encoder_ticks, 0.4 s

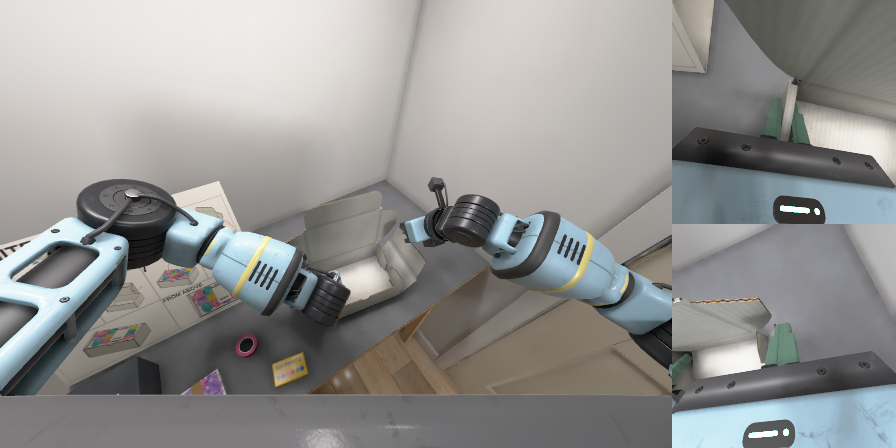R joints 73 47 -61 114 42 -67 40, 558 -184 128, 60 23 -76, 37 -93 0, 0. L joints 105 10 -121 109 41 -89 135, 460 67 28, 60 23 -77, 37 -93 0, 9. Torso joints 452. Base. Head 0 47. Camera 165 0 567, 68 0 -73, 0 -100 0
2881,2586,1351,3347,2524,1283,2505,0,3244,2161,671,3284,2519,1040,3582,9,452,0,0,2048,2048,2583

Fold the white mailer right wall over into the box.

2890,2515,1318,3378,2468,1213,2581,12,3242,2159,669,3283,2513,1037,3587,0,452,0,0,2048,2047,2583
